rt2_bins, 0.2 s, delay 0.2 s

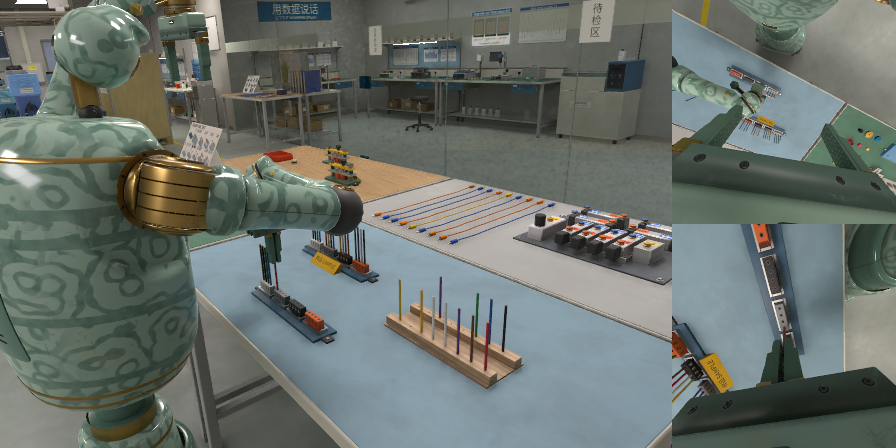R 425 -3 930, 1 0 -100, -97 23 -1, 4. L 332 103 1369, 0 0 -100, 0 100 0, 110. Base. Camera -286 -863 1405, 69 63 -34, 66 -75 -6

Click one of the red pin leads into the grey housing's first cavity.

0 128 128 131 127 129 128 196 128 128 128 128 128 128 0 128 128 128
